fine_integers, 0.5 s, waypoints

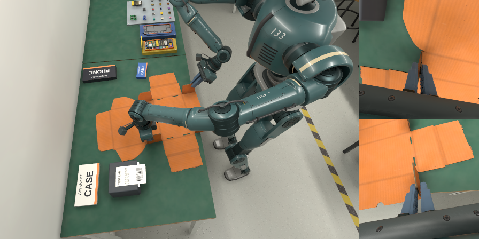R 323 -122 63, 63 1 -78, 1 -100 0, 8. L 586 115 66, -4 0 -100, 0 -100 0, 7. Base. Camera 566 575 952, -12 -50 -86, -97 24 0
32325,-12231,6332,-29513,-193,-10491,818,58650,11492,6620,-31369,-3,692,728,0,0,0

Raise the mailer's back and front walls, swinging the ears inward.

32369,-12283,6362,-29601,-180,-10247,0,58603,11464,6639,-31383,-45,415,0,-1,3,-1
